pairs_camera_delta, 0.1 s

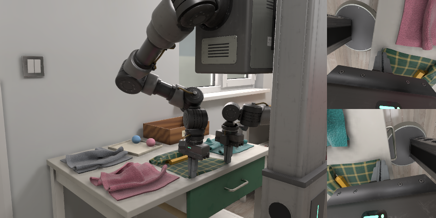R 271 215 1163, -3 98 19, 69 16 -71, 2. L 107 239 1015, -3 98 19, -69 -16 71, 2. Base. Camera 410, 0 -99 -15

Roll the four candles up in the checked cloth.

R: position x=+1 y=+0 z=+0 rotation rx=+0.0 ry=+0.0 rz=-0.1 grip=+28 | L: position x=+0 y=+0 z=-1 rotation rx=+0.0 ry=+0.0 rz=+0.0 grip=+28 | base forward=+0 left=+0 turn_left=+0.0
